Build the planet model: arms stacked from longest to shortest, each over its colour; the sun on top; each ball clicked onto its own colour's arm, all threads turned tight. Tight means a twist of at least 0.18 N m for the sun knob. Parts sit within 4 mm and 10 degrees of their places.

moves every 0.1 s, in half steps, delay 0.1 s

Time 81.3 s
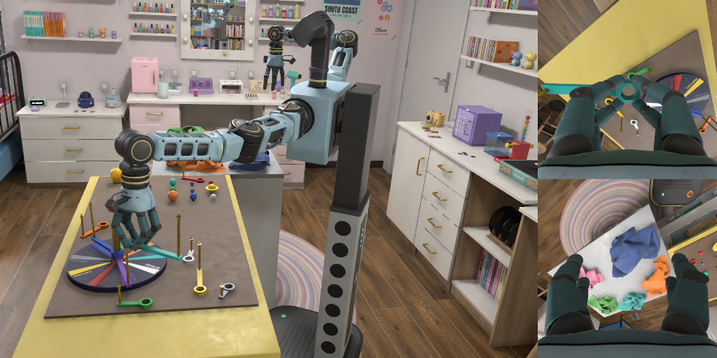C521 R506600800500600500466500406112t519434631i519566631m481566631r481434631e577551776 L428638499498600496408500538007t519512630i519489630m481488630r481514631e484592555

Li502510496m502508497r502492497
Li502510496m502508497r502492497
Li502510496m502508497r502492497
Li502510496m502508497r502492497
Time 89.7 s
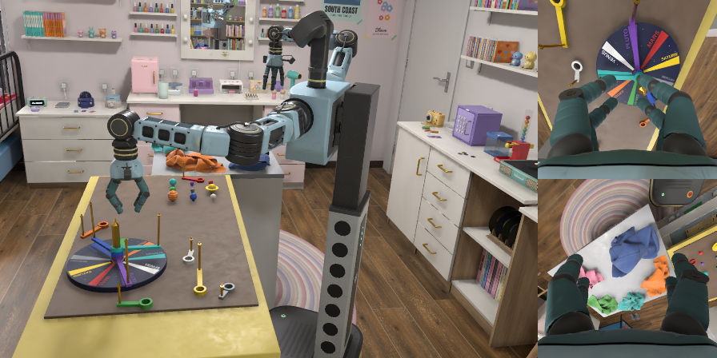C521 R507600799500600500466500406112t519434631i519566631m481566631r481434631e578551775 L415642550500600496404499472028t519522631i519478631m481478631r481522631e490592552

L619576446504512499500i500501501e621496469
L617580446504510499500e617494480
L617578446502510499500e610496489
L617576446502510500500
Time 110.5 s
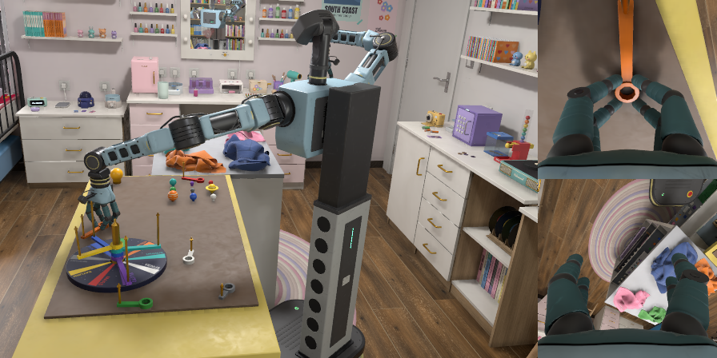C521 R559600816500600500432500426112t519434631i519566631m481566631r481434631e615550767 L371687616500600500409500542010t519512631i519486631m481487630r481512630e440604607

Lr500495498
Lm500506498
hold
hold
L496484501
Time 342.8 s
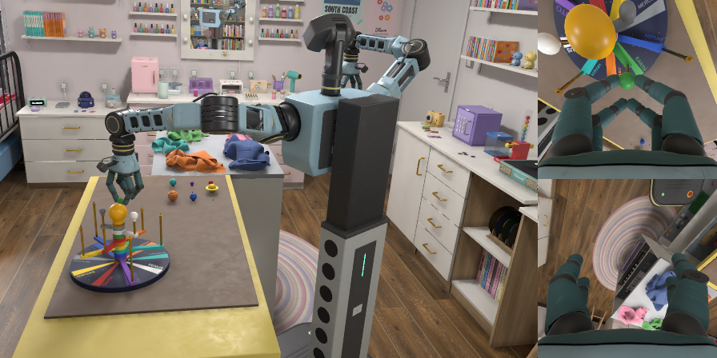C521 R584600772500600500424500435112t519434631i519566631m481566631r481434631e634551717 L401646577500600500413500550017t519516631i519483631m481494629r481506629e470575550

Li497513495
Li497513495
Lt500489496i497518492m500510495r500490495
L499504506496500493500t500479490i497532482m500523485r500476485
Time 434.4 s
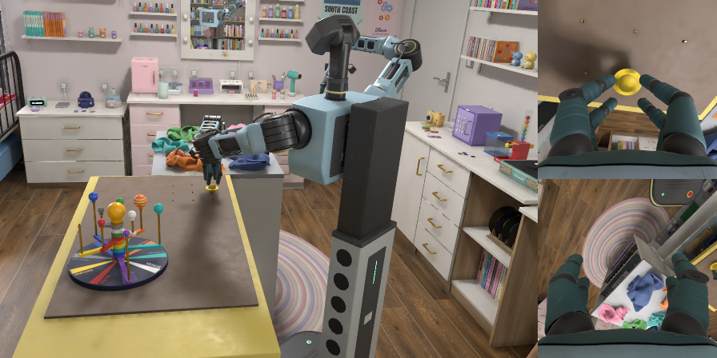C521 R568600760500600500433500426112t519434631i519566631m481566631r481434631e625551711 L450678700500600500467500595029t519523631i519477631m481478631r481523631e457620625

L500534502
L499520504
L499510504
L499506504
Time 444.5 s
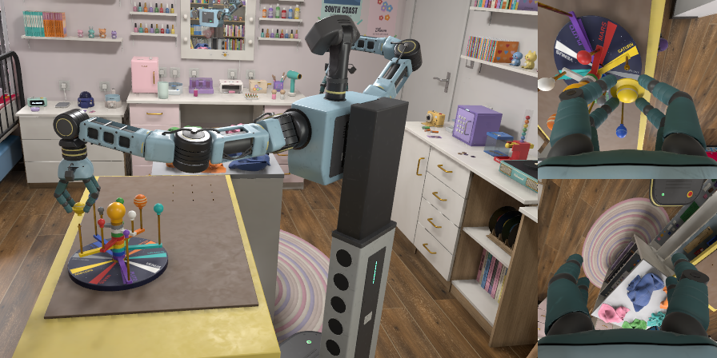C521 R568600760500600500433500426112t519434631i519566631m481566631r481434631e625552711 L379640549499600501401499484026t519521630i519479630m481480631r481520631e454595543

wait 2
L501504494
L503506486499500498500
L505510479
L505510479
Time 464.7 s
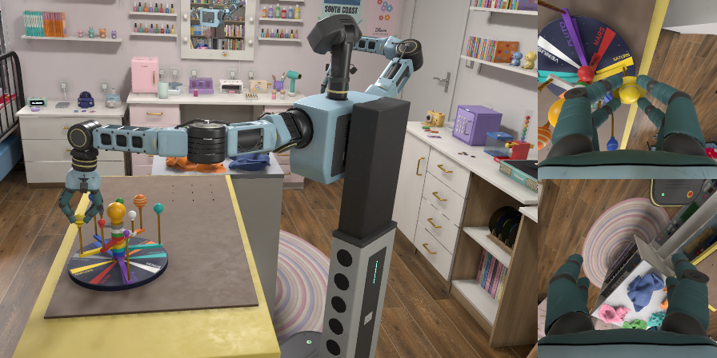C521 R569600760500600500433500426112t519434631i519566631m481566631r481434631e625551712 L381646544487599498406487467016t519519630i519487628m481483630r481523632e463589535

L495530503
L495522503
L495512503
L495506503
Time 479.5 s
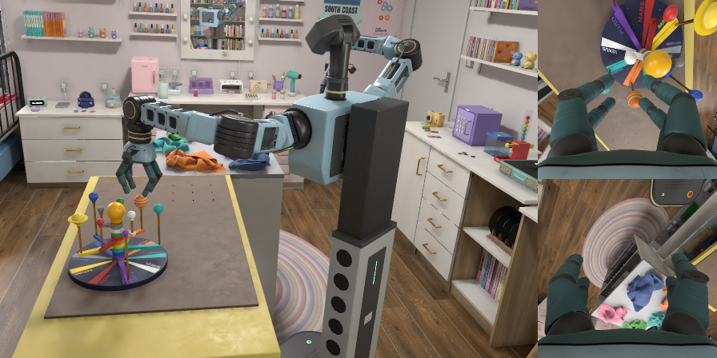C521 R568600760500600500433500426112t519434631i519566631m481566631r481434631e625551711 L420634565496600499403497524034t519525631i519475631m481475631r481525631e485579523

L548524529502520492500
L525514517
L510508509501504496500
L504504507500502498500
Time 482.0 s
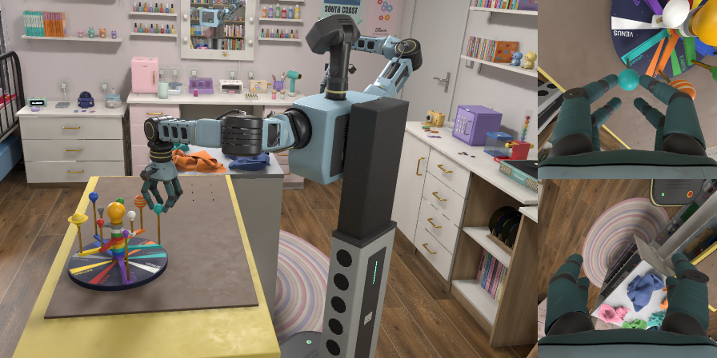C521 R568600760500600500433500426112t519434631i519566631m481566631r481434631e625551711 L429647571500600500407500536023t519521631i519481631m481485631r481516630e486579523

Lt500478491i500530484m500528484r500472485
Lm500519488r500480489
Lt500479491i500531484m500518490r500482490
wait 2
L499502504
L499506506
L498506508t500480492i500529485m500516490r500483490
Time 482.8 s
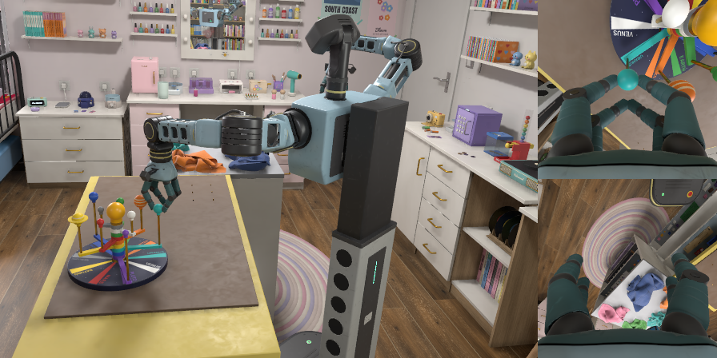C521 R568600760500600500433500426112t519434631i519566631m481566631r481434631e625551711 L429647571500600500407500536020t519519630i519482630m481496627r481506627e485579523

L498506510
hold
hold
hold
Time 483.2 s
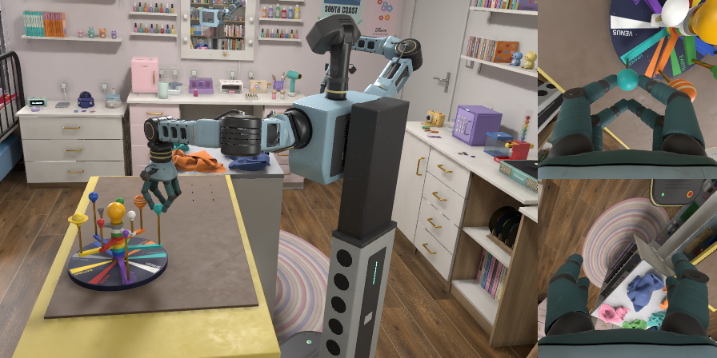C521 R568600760500600500433500426112t519434631i519566631m481566631r481434631e625551712 L429647572500600500406500535020t519518630i519482630m481496627r481506627e485579524

L497508512t500481493i500529486m500515491r500484491
L496510515
hold
Lt500482493i500528487
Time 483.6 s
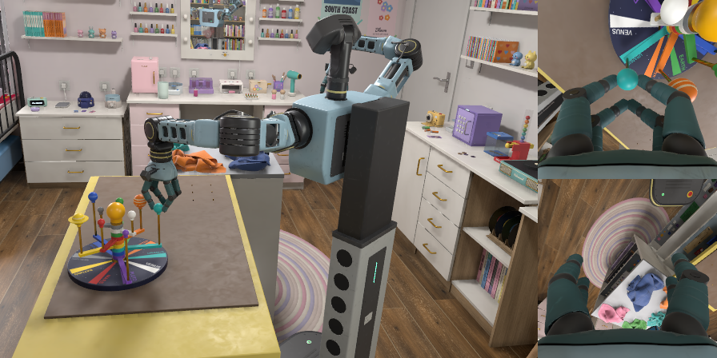C521 R569600760500600500433500426112t519434631i519566631m481566631r481434631e625551712 L428647572500600500406500535020t519518630i519482630m481496627r481506627e483579524

Lr500485492
Lt499483493i500527487m500514492
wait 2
L499506504
L500504500t500482493i500529486m500515491r500484491
L500504500i500530485m500516490
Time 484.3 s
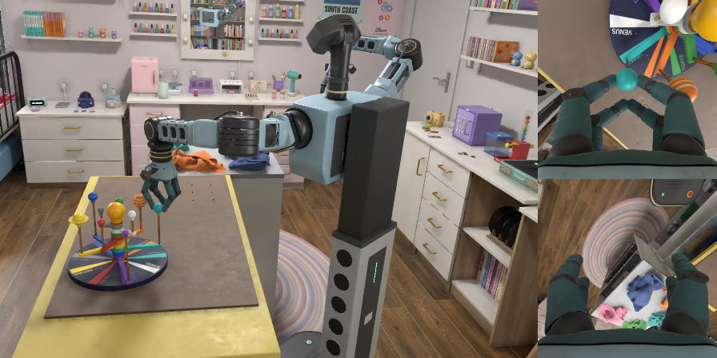C521 R569600760500600500433500426112t519434631i519566631m481566631r481434631e625551712 L428647572500600499406500535020t519518630i519481630m481496627r481506627e484579524

L500504500
hold
hold
hold
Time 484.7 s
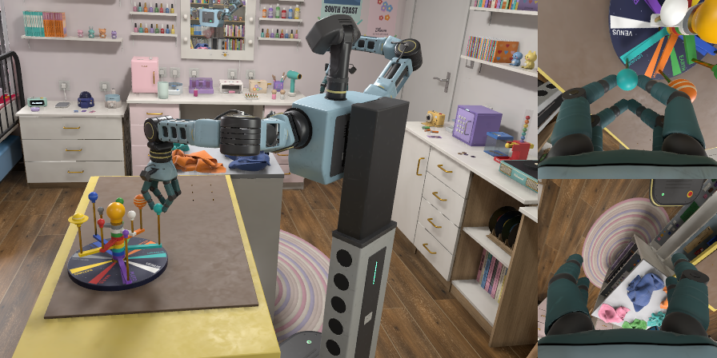C521 R569600760500600500433500426112t519434631i519566631m481566631r481434631e625551712 L429647572500600500407500536020t519518630i519482630m481496627r481506627e484579524

L499500504500500500500i500529486m500515491
hold
L499502504
hold
L499500504
hold
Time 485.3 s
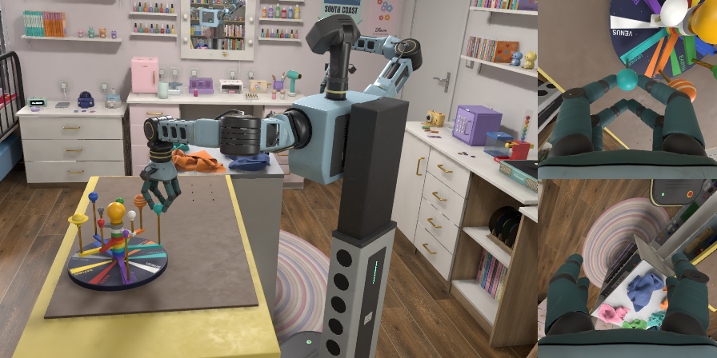C521 R568600760500600500433500426112t519434631i519566631m481566631r481434631e625551711 L428647572500600500406500535021t519518630i519481631m481495626r481506626e485579524

hold
Lm500514491r500485491
Lt500483493i500528487m500513491r500486491
Lt500492497i500514495m500505496r500494496
Lt500501500i500499500m500497500r500503500
Lt500502500i500498500m500495501r500505501
Lt500504500i500496500m500494501r500507501
Lt500506500i500495500m500487502r500512502
Li500494500m500486503r500513503
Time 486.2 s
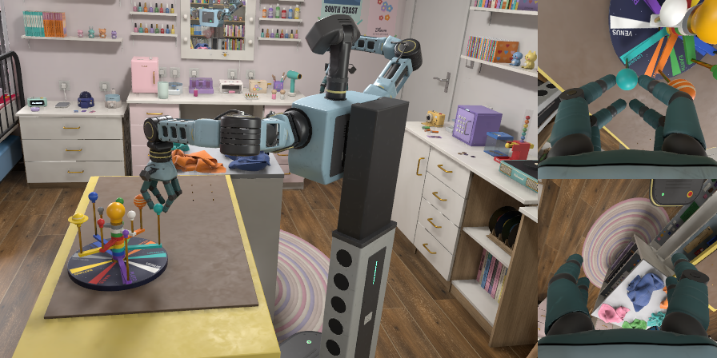C521 R568600760500600500433500426112t519434631i519566631m481566631r481434631e625551712 L428647572500600500407500535030t519523630i519477631m481488628r481514628e485579524

Lt500501501i500498500m500488503r500511503
Lm500492502
hold
Lr500502501
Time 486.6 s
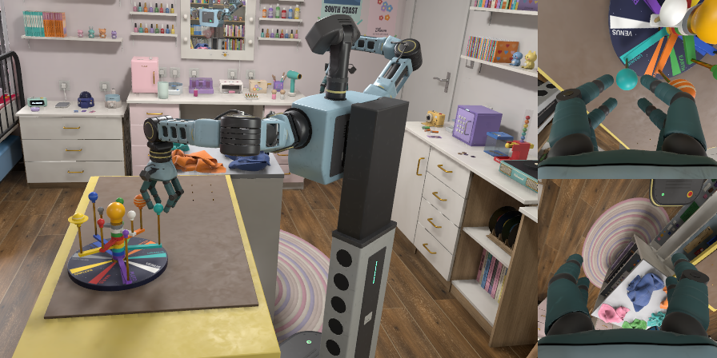C521 R568600760500600500433500426112t519434631i519566631m481566631r481434631e625551711 L428647572500600500407500535033t519524631i519475631m481476630r481524631e485579524

hold
Lt500501500
L501490502
L501470504
L501440511
L500408523t500501500i500499501m500498501r500501500
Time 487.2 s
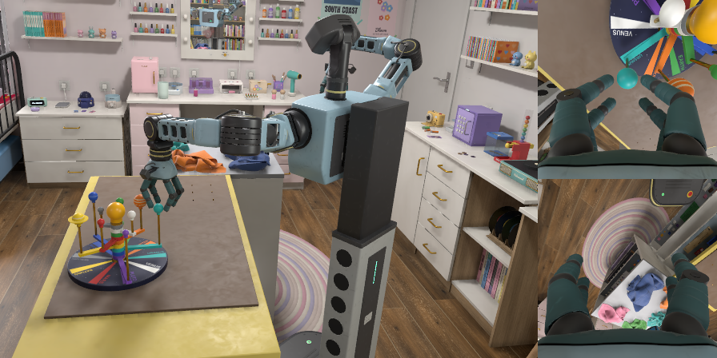C521 R568600760500600500433500426112t519434631i519566631m481566631r481434631e625551711 L429644572500600500407500535034t519525631i519475631m481475630r481525631e485578523

L502396550
L504402588t500501500i500499500
L505420617t500502500i500499500m500498500r500502500
L506434636t500501500m500499500r500501500
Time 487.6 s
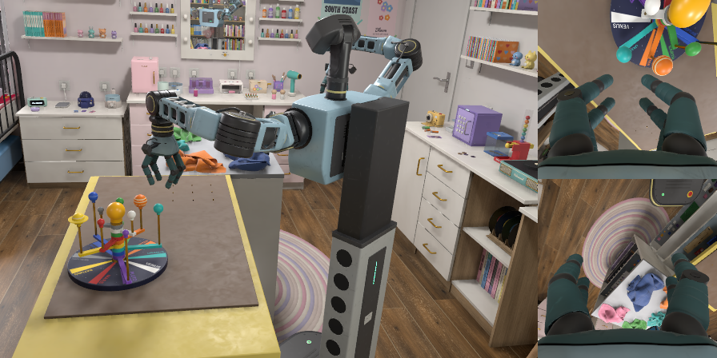C521 R569600760500600500433500426112t519434631i519566631m481566631r481434631e625551711 L429627581499600500406500535036t519526631i519474631m481474631r481526631e476581527

L508458630t500502500i500498500m500498500r500502500
L507484616502500499500m500499500
L507512584
L504530555
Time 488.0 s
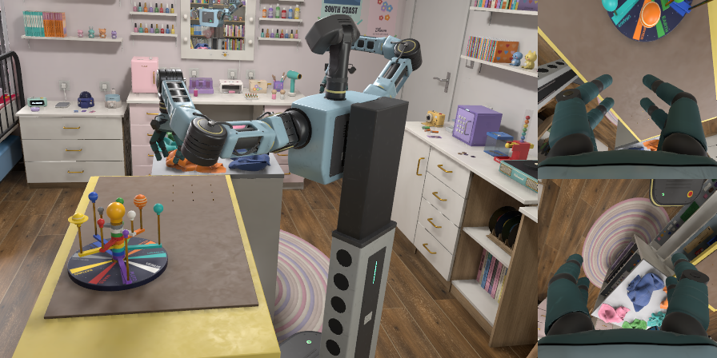C521 R568600760500600500433500426112t519434631i519566631m481566631r481434631e625551711 L430620602500600500407500535039t519528631i519472631m481472631r481528631e458591539

L501532529
L500524515
hold
hold
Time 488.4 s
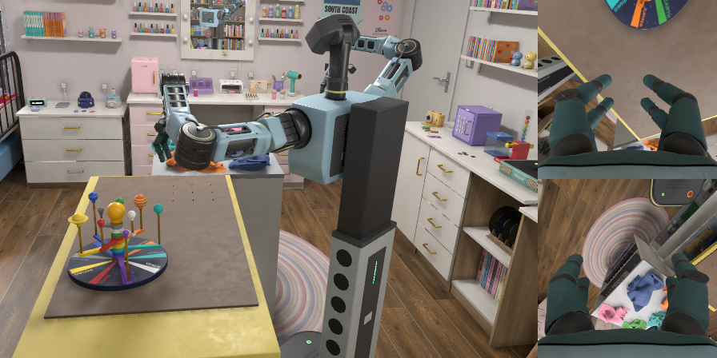C521 R568600760500600500433500426112t519434631i519566631m481566631r481434631e625551711 L431625607500600500407500535040t519528631i519472631m481472631r481528631e457592540

hold
hold
hold
hold
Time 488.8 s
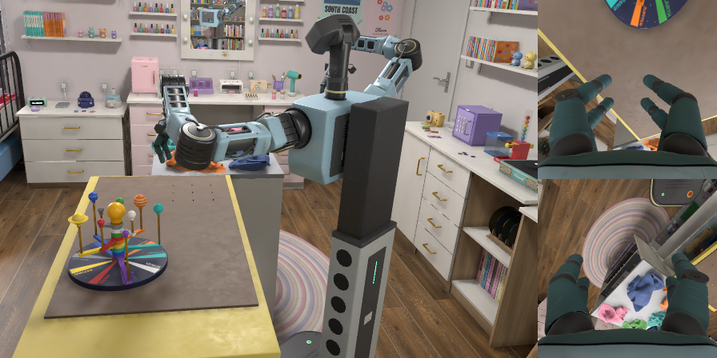C521 R568600760500600500433500426112t519434631i519566631m481566631r481434631e625551711 L431625607500600501407500536040t519528631i519472631m481472631r481528631e457592540

hold
hold
hold
hold
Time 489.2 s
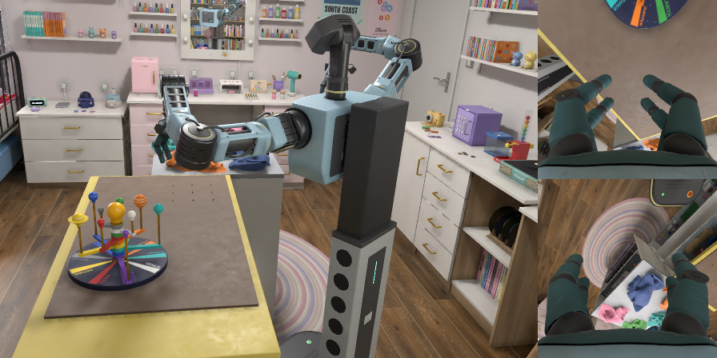C521 R568600760500600500433500426112t519434631i519566631m481566631r481434631e625551711 L431625607500600501407500536040t519528631i519472631m481472631r481528631e457592540

done
